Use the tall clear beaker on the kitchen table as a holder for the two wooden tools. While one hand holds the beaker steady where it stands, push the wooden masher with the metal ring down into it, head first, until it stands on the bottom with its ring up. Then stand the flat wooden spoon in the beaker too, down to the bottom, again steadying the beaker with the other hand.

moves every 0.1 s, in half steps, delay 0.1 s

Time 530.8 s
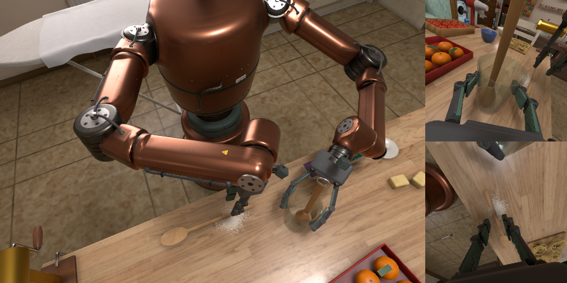C556 R501675313474596489531497405034e431613334 L546682306440542431425500566084e620665431

R484516499501492513500
hold
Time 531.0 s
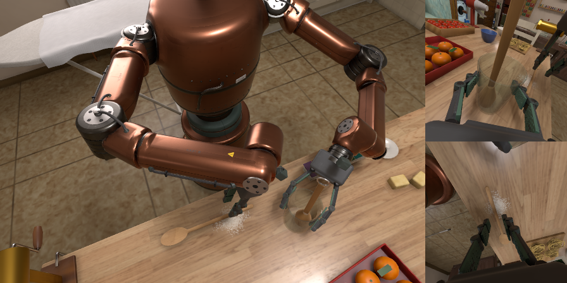C556 R499677313470595488534499406034e433611334 L546682306440542432425500566084e620665431

hold
hold
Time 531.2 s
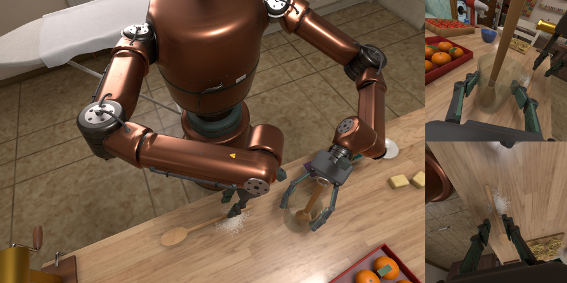C556 R499678313468594488535500406034e434611334 L546682306440542432425500566084e620665431

hold
R500514500500500500497e499492501
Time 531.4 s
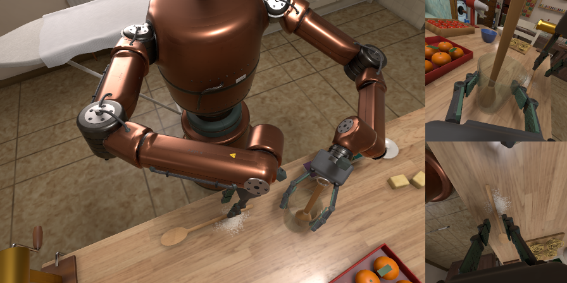C556 R498678313468594488535500406034e434611334 L546682306440542432425500566084e620665431

R496530499e499490501
R492552497
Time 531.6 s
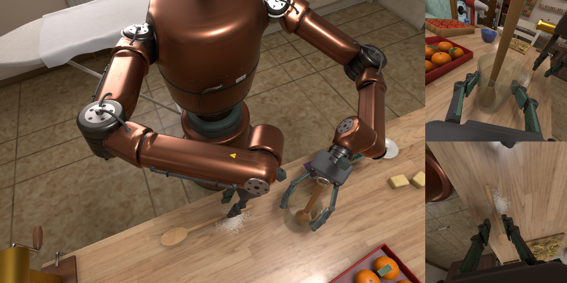C556 R498679313468594488535500406031e434610334 L546682306440542432425500566084e620665431

R490566496
R489568497
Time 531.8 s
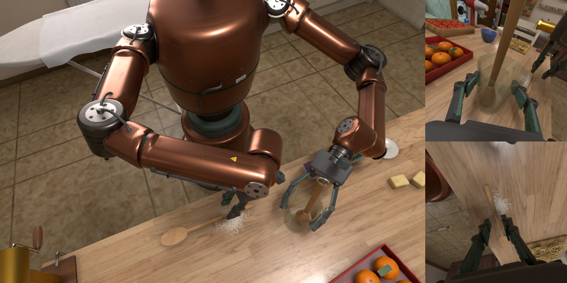C556 R498683313468594488535500406031e434610335 L546682306440542432425500566084e620665431

R492560497
R494542500
